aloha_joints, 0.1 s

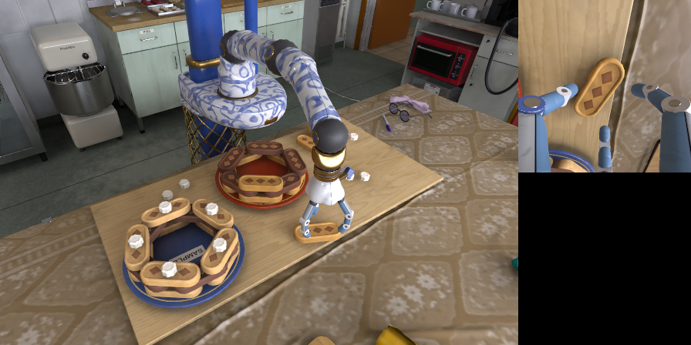R joints 6 73 -28 37 28 70 2, 707 -166 69, 7 -3 -100, 90 -43 7, 86, tips 0 -51 147, 44 26 147, -44 26 147. Torso joints 512. Base. Camera 1100 -638 706, -64 45 -62, 58 81 -1
[0.105, 1.280, -0.484, 0.638, 0.485, 1.218, 0.043, 0.60, 0.000, -0.051, 0.147, 0.044, 0.026, 0.147, -0.044, 0.026, 0.147, 0.512, 0.000, 0.000, 0.000]

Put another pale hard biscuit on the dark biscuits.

[0.103, 1.278, -0.480, 0.655, 0.488, 1.198, 0.037, 0.61, 0.000, -0.051, 0.147, 0.044, 0.026, 0.147, -0.043, 0.026, 0.146, 0.512, 0.000, 0.000, 0.000]
